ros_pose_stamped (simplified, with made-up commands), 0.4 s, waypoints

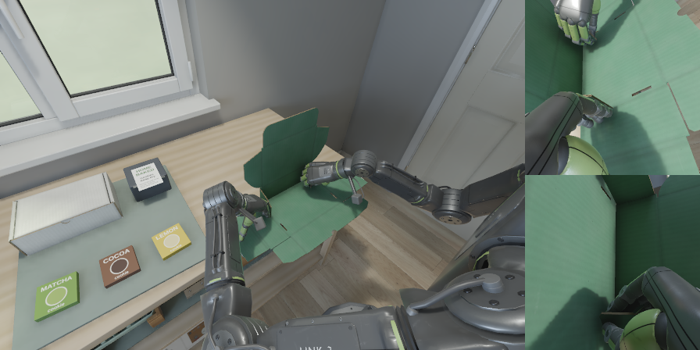R 523 -80 798, 45 -27 -85, 57 82 3, 0, tips 15 44 120, 19 55 124, 5 55 123, -12 54 120, -27 59 109. L 489 201 810, -1 2 -100, -24 97 3, 96, tips 15 12 123, 21 -105 124, 4 -106 125, -13 -107 122, -28 -104 102. Base. Camera 133 454 1425, 58 -45 -68, -60 -80 2
right_pose: {position: {x: 0.5230, y: -0.0804, z: 0.7977}, orientation: {x: 0.289, y: 0.918, z: -0.066, w: 0.265}}
right_gripper: {position: 0.0000}
right_thumb: {thumb_x: 0.0150, thumb_y: 0.0441, thumb_z: 0.1200}
right_index: {index_x: 0.0190, index_y: 0.0552, index_z: 0.1237}
right_middle: {middle_x: 0.0051, middle_y: 0.0549, middle_z: 0.1226}
right_ring: {ring_x: -0.0119, ring_y: 0.0539, ring_z: 0.1201}
right_little: {little_x: -0.0271, little_y: 0.0593, little_z: 0.1088}
left_pose: {position: {x: 0.4888, y: 0.2010, z: 0.8103}, orientation: {x: 0.120, y: -0.993, z: -0.013, w: 0.002}}
left_gripper: {position: 0.0960}
left_thumb: {thumb_x: 0.0150, thumb_y: 0.0120, thumb_z: 0.1231}
left_index: {index_x: 0.0207, index_y: -0.1052, index_z: 0.1244}
left_middle: {middle_x: 0.0041, middle_y: -0.1064, middle_z: 0.1250}
left_ring: {ring_x: -0.0125, ring_y: -0.1066, ring_z: 0.1217}
left_little: {little_x: -0.0283, little_y: -0.1044, little_z: 0.1022}
base: {forward: 0.0000, left: 0.0000, turn_left: 0.000}

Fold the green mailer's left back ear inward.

right_pose: {position: {x: 0.5165, y: -0.0798, z: 0.7754}, orientation: {x: 0.285, y: 0.923, z: -0.076, w: 0.246}}
right_thumb: {thumb_x: 0.0209, thumb_y: 0.0727, thumb_z: 0.1028}
right_index: {index_x: 0.0197, index_y: 0.0349, index_z: 0.1137}
right_middle: {middle_x: 0.0050, middle_y: 0.0474, middle_z: 0.1191}
right_ring: {ring_x: -0.0115, ring_y: 0.0509, ring_z: 0.1189}
left_pose: {position: {x: 0.4905, y: 0.1399, z: 0.8088}, orientation: {x: 0.119, y: -0.993, z: -0.011, w: 0.003}}
left_thumb: {thumb_x: 0.0147, thumb_y: 0.0119, thumb_z: 0.1232}
left_index: {index_x: 0.0216, index_y: -0.1063, index_z: 0.1243}
left_middle: {middle_x: 0.0043, middle_y: -0.1066, middle_z: 0.1249}
left_ring: {ring_x: -0.0125, ring_y: -0.1064, ring_z: 0.1216}
left_little: {little_x: -0.0275, little_y: -0.1040, little_z: 0.1024}
base: {forward: 0.0001, left: -0.0001, turn_left: -0.001}
